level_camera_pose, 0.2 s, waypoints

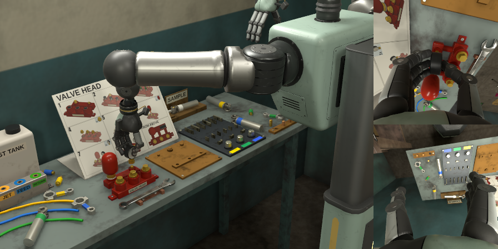R 286 477 1759, 0 100 0, -77 0 -64, 126, tips 0 -75 145, 23 74 147, 0 74 147, -23 74 147. L -214 780 1429, -5 100 3, 75 6 -65, 16, tips 0 18 144, 23 -16 146, 0 -16 146, -23 -15 146. Base. Camera 873, -1 43 90, 100 3 0
R572619690500600500423500436126t500500500i500500500m500500500r500500500 L447695607495600503575506435016t500500500i500500500m500500500r500500500 B500500500

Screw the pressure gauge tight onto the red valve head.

L447695607495600503575506435002t500491497i500505498m500505498r500505499
